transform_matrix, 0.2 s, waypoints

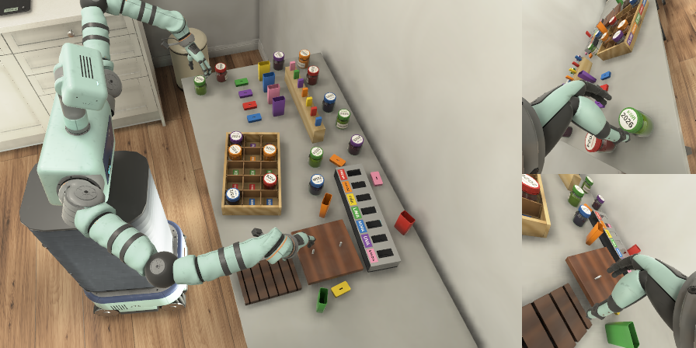R 673 -357 984, 0 0 -100, 87 50 0, 72, tips 12 -3 105, 18 81 105, 3 82 105. L 394 453 965, 1 0 -100, -76 64 -1, 64, tips 12 -1 105, 18 -78 106, 3 -77 105. Base. Camera 521 -878 2158, 5 56 -82, 100 -9 0
right matrix: -0.501 0.865 -0.001 0.673 0.865 0.501 0.003 -0.357 0.003 0.001 -1.000 0.984; gripper: 0.072; thumb: 0.012 -0.003 0.105; index: 0.018 0.081 0.105; middle: 0.003 0.082 0.105
left matrix: -0.644 -0.765 0.008 0.394 -0.765 0.644 -0.004 0.453 -0.002 -0.009 -1.000 0.965; gripper: 0.064; thumb: 0.012 -0.001 0.105; index: 0.018 -0.078 0.106; middle: 0.003 -0.077 0.105
base: 0.000 0.000 0.000

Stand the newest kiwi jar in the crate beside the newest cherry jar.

right matrix: -0.501 0.865 -0.002 0.674 0.865 0.501 0.004 -0.357 0.005 0.001 -1.000 0.984; thumb: 0.013 -0.003 0.105; index: 0.018 0.082 0.105; middle: 0.004 0.082 0.105
left matrix: -0.646 -0.763 0.002 0.393 -0.763 0.646 0.002 0.454 -0.003 0.000 -1.000 0.962; thumb: 0.013 -0.001 0.105
base: 0.000 0.000 0.001
